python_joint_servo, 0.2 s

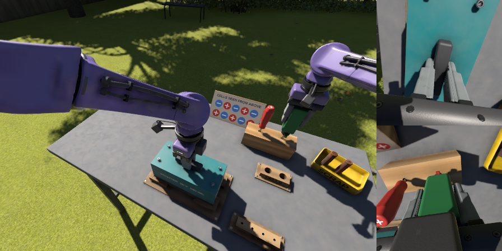R joints 132 42 41 76 -25 -100 73, 574 -343 167, -2 1 -100, -40 -92 0, 46. L joints 152 -1 39 107 -5 -61 -48, 418 16 120, 0 0 -100, 91 -41 0, 19. Torso joints 673. Base. Head 3 45. Camera 131 4 571, 70 3 -71, 5 -100 0
right.servo_j([2.305, 0.741, 0.722, 1.332, -0.440, -1.743, 1.265])
right.gripper.move(0.046)
left.servo_j([2.645, -0.015, 0.686, 1.862, -0.091, -1.066, -0.836])
left.gripper.move(0.019)
torso.move(0.673)
base.move(0.000, 0.000, 0.000)
head.move(0.048, 0.793)

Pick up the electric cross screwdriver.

right.servo_j([2.305, 0.742, 0.722, 1.333, -0.442, -1.741, 1.265])
right.gripper.move(0.036)
left.servo_j([2.644, -0.016, 0.686, 1.861, -0.091, -1.066, -0.837])
left.gripper.move(0.059)
